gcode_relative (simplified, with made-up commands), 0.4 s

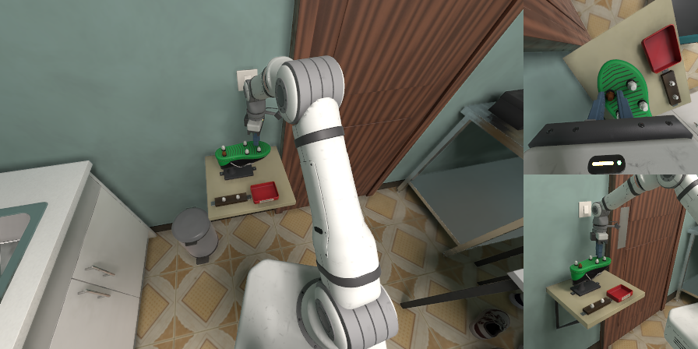R 624 278 157, -1 0 -100, -100 4 1, 21. Camera -2 161 749, 60 9 -79, 15 -99 0

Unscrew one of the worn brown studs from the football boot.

G91 G1 X0.1 Y0.0 Z-0.3 A0.0 B0.0 C0.0 S7.0
